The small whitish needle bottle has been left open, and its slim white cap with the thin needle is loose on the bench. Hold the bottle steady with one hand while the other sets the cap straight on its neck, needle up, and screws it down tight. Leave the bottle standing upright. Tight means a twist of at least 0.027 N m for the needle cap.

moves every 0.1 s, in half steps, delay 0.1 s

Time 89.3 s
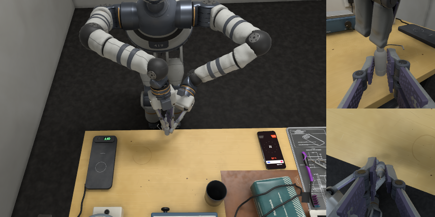C556 R497705377510597476406501465014e436648430 L498719380453525415413500549019e580665434

R499510497
R501512498
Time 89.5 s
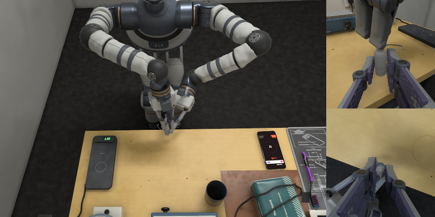C556 R497706377510597476406501465014e436649429 L498719380453525415413500549019e580665434

R500512500
R500508500
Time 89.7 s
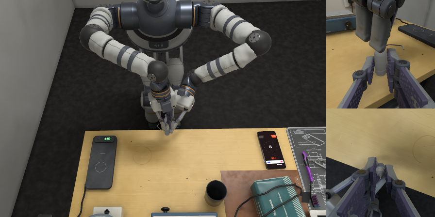C556 R497707377510597476406501465014e436649429 L498719380453525415413500549019e580665434

hold
R500500500 L500500500
hold
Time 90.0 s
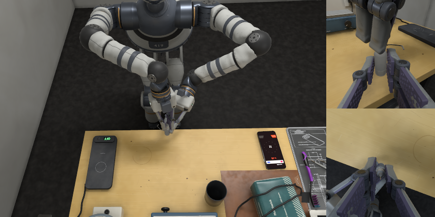C556 R497707377510597476406501465014e436649429 L498719380453525416413500549019e580665434

hold
R500500500
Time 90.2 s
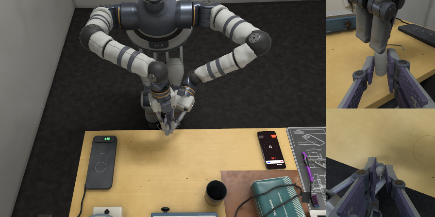C556 R497707377510597476406501465014e436649429 L498719380453525415413500549019e580666434

hold
hold
R500500500500500500509
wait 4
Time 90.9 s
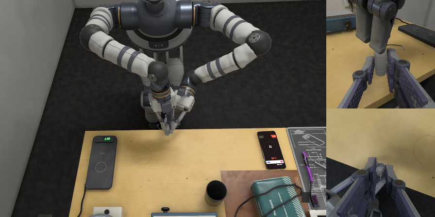C556 R497707377510597476406501465017e436649429 L498719380453525415413500549019e580666434

hold
R498500499507500504500
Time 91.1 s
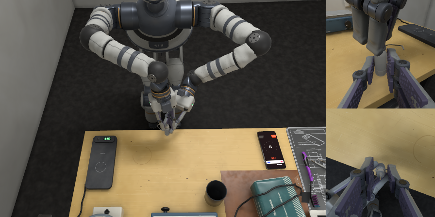C556 R497707377510597476406501465023e436649429 L498719380453525415413500549019e580666434

R497500501520500510500
R500500500530500512500
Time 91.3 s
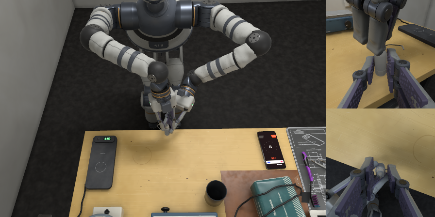C556 R497707376508597479406500465023e440651429 L498719380453525415413500549019e580666434

R500500500533500514500
R500500504527474513500
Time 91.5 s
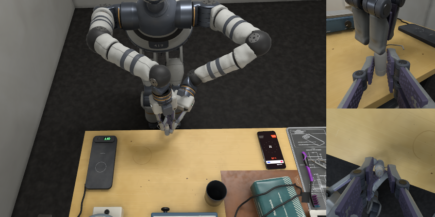C556 R497707376504599490406500465023e448654429 L498719380453525415413500549019e580666434

R502502505513430509500
R501500503504396504500
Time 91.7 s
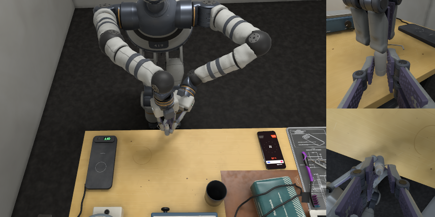C556 R497707377501600499411500454023e454657430 L498719380453525415413500549019e580666434

R501500498499384502500
R501500498500380500500
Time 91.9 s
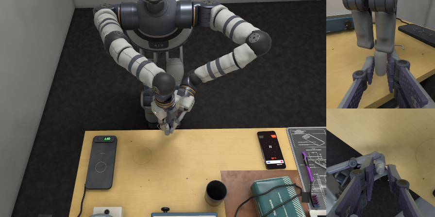C556 R497707377500600500435500424023e455658430 L498719380453525415413500549019e580666434

R501500498500380500500
R500500500500380500500e500508496
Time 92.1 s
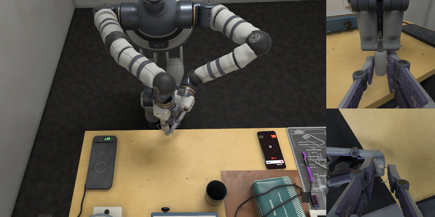C556 R497707377500600500472500404023e456658430 L498719380453525415413500549019e580666434

R500500500500382500500
R500500500500380500500
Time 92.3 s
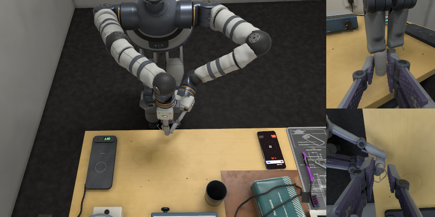C556 R497707377500600500513500401023e455659429 L498719380453525415413500549019e580666434

R502502501500380500500
R502502501500380500500
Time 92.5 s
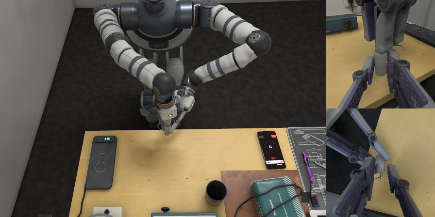C556 R497707377500600500552500415023e455659429 L498719380453525415413500549019e580666434

R500502500500382500500
R500500500500382500500
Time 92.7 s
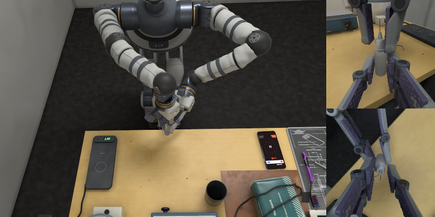C556 R497707377500600500582500443023e455659429 L498719380453525415413500549019e580666434

R500500500500380500500e496504498
R500500500500404500500
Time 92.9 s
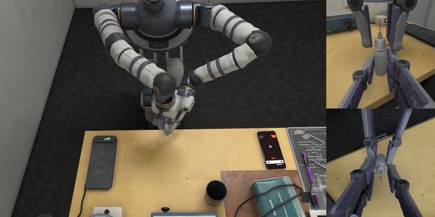C556 R497707377500600500598500481023e455659429 L498719380453525415413500549019e580666434

R500500500500450500500
hold
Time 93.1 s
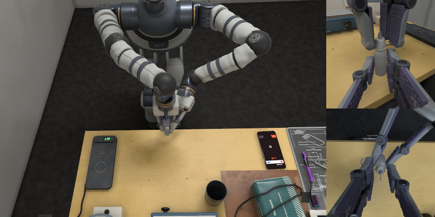C556 R497707377500600500599500511023e455660429 L498719380453525415413500549019e580666434

R500500500500498500500
R500500500500500500487
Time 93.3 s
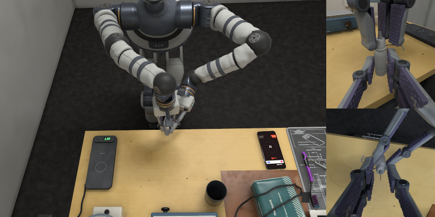C556 R497707377500600500599500514023e455660429 L498719380453525415413500549019e580666434

hold
hold
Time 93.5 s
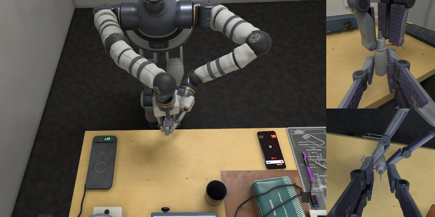C556 R497707377500600500599500514023e455660429 L498719380453525415413500549019e580666434

hold
hold
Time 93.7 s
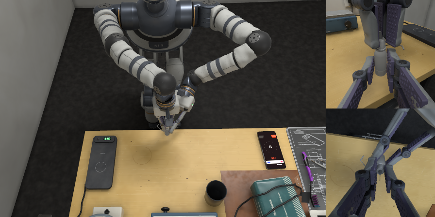C556 R497707377500600500599500514012e455660429 L498719380453525415413500549019e580666434

hold
R500500500500524500497
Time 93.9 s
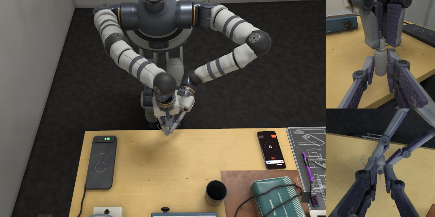C556 R497707377500600500599500514012e455660429 L498719380453525415413500549019e580666434

R500500500500564500500
R501500498500596500500
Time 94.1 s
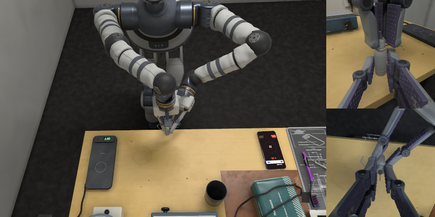C556 R497707377500600500600500495012e455659429 L498719380453525415413500549019e580666434

R501500498500610500500e501502503
R500500500498610499500
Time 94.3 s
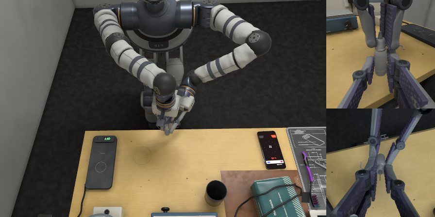C556 R497707377500600500591500458012e456659429 L498719380453525415413500549019e580666434

R498502499498610499500
R498502499500610500500
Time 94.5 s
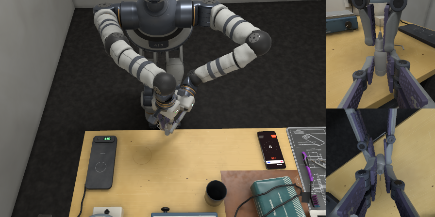C556 R497707377500600500569500427012e454659429 L498720380453525415413500549019e580665434

R500500500500610500500
R500500500500610500500e502500501
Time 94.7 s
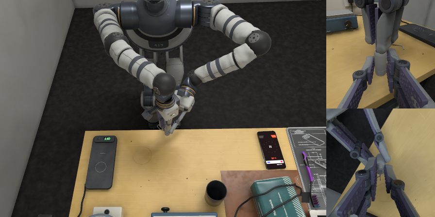C556 R497707377500600500536500407012e455658429 L498719380453525415413500549019e580665434

R500500500500610500500
R498500499500612500500
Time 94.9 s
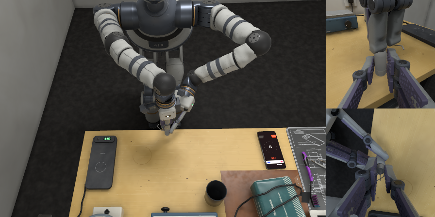C556 R497708377500600500499500400012e455659429 L498720380453525415413500549019e580666434

R500498500500610500500
R500500500500610500500e497500501
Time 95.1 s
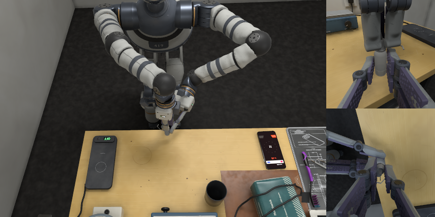C556 R497707377500600500461500408012e455658430 L498719380453525415413500549019e580666434

R500500500500610500500
R498502499500610500500 L500500500
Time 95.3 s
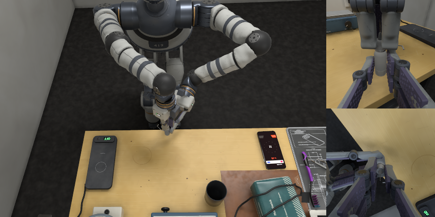C556 R497707377500600500430500429012e455658430 L498719380453525415413500549019e580665434

R499502502500612500500
R500500500497610501500
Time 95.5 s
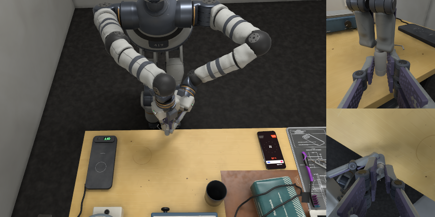C556 R497708377500600500408500461012e455658430 L498719380453525416413500549019e580665434

R500500500498610499500
R500500500500610500500e499500502
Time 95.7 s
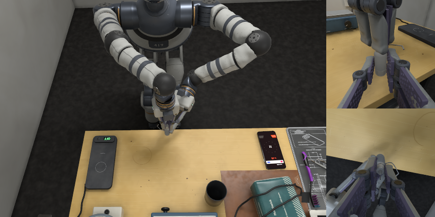C556 R497708377500600500400500498012e455657430 L498719380453525415413500549019e580665434

R499500502500612500500
R500500500500612500500
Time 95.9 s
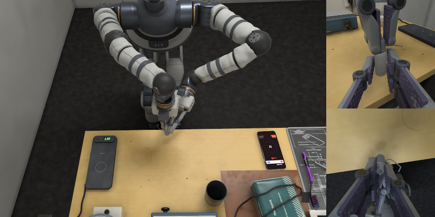C556 R497708377500600500407500536012e455657430 L498719380453525416413500549019e580665434

R500500500498610499500
R500502500500610500500
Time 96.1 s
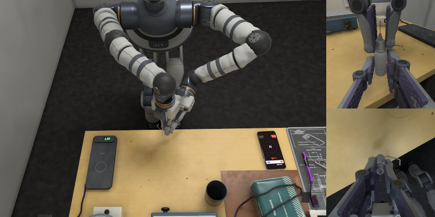C556 R497708377500600500421500561012e455656430 L498719380453525415413500549019e580665434

R500500500500610500500e499502502
R502500501500610500500
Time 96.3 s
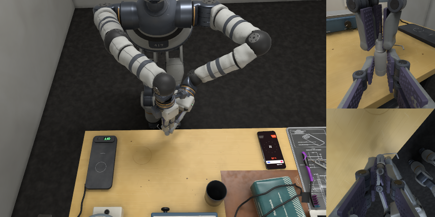C556 R497708377500600500458500591012e455656430 L498719380453525415413500549019e580665434

R500500500498610499500
R500498500498602499500
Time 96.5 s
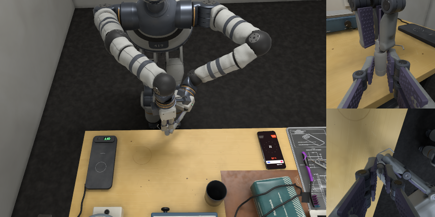C556 R497708377500600500494500600012e455656430 L498719380453525416413500549019e580666434

R500500500500588500500
R500500500500562500500
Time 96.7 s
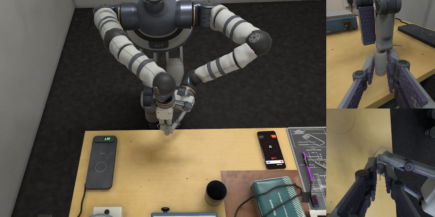C556 R497708377500600500526500597013e455655431 L498719380452525416413500549019e580665434

R500500500500532500500
R500500500
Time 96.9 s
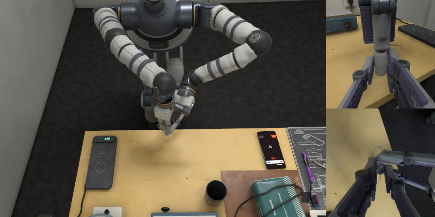C556 R497708377500600500539500592012e455655431 L498719380452525416413500549019e580666434

hold
hold
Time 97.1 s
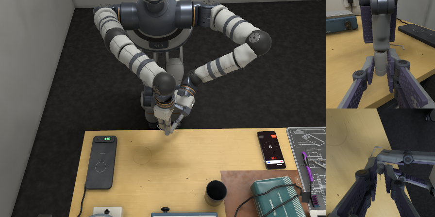C556 R497708377500600500539500592012e456655431 L498719380453525416413500549019e580666434

R500500500499500502511
hold
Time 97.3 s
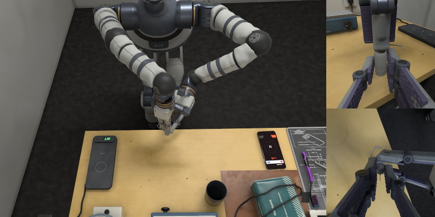C556 R497708377500600500539500592012e456655431 L498719380453525416413500549019e580666434

hold
hold
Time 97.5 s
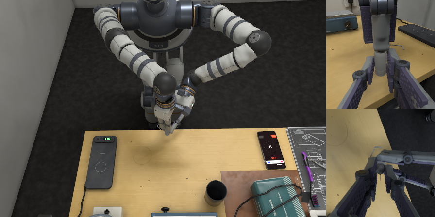C556 R497708377500600500539501592012e456655431 L498719380453525416413500549019e580666434

hold
hold
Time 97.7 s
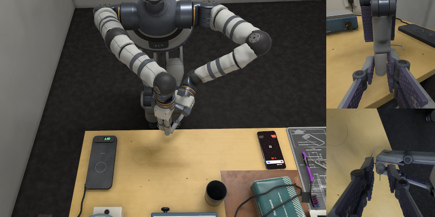C556 R497708377499600499539501592023e456655431 L498719380453525415413500549019e580666434

R497480501496496498537
R495444502489492495500
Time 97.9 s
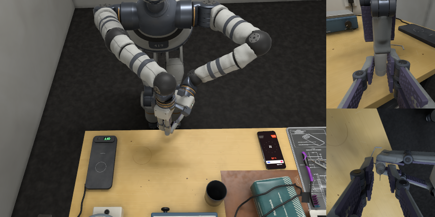C556 R497707377500600499538501592034e455654431 L498719380453525415413500549019e580666434

R473428509486484493500e425432512
R439442524486476493500e379428514
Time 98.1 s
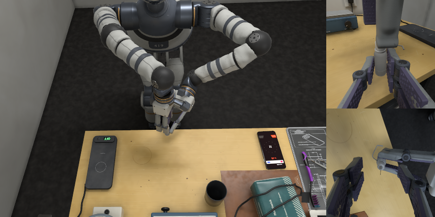C556 R495699378502600493534505594060e449647432 L498719380453525415413500549019e580666434

R412466534489470495500e359438519 L508502493
R405480538492472498500e369456527 L521502479
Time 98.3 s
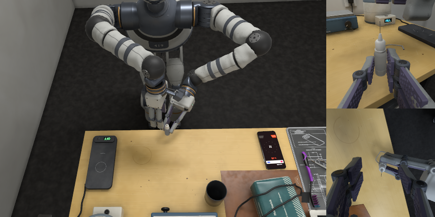C556 R486696381505599489525510596060e435640434 L499719380453525415413500549019e581666434

R421488534494476499500 L542500460500502500500
R438494525497482501500 L558500446
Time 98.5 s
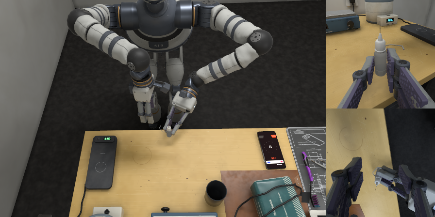C556 R478694385507599486516513598060e423636437 L502719376452525416413500549019e584666436

R461498516500488500500 L569502438
R480498508502494501500 L573502433500502500500
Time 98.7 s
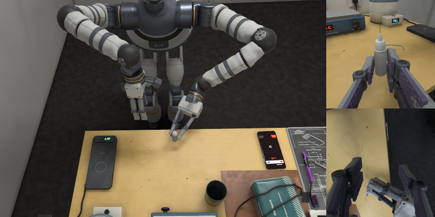C556 R473694387508599485512514598060e418636439 L509720370452525416413500550019e588666439

L574502432500504500500
L575502430
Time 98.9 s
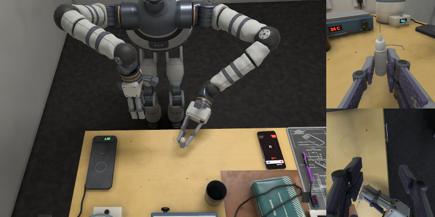C556 R473693387508599485510514599060e417635439 L516720363451525417414500551019e592668442

L574502432500504500500
R500502500 L572502431
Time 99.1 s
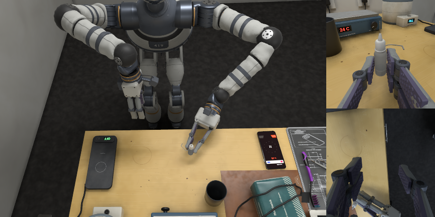C556 R473693387507599486510513599060e417636439 L523720356449525417415500552019e594671444

L570502434500502500500
L563504440500502500500
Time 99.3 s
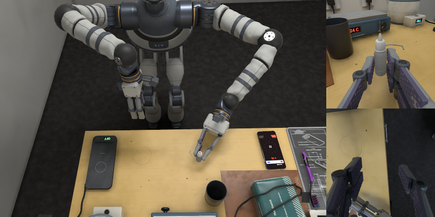C556 R473694387507599486511513599060e417636439 L530720349448525418415500553019e596676446

L554508449
L547518459500500500500
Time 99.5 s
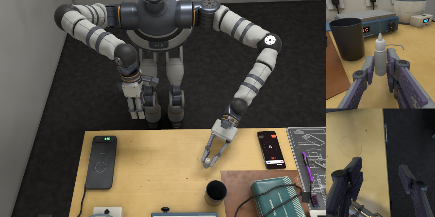C556 R473694387507599486511513599060e417636439 L536721344448526419416500554019e597684447

L539522470
L527522482
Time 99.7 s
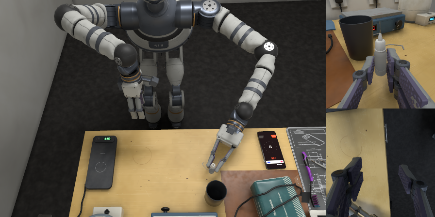C556 R473694387507599486511513599060e417636439 L540723341448527419416500554019e596695448

L512514490
hold
